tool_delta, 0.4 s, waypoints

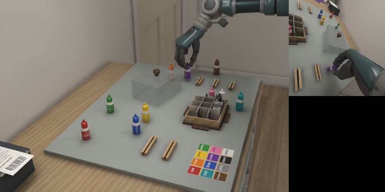R 140 515 1165, 0 100 -1, -93 0 -38, 11, tips 15 34 124, 23 61 125, 6 60 126, -10 40 63, -21 39 57. Base. Camera 596, -2 48 87, 100 5 0

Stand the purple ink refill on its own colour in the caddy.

R571517461500500500489t501506498i499496499m500496498r500500497l501501497 B500500500
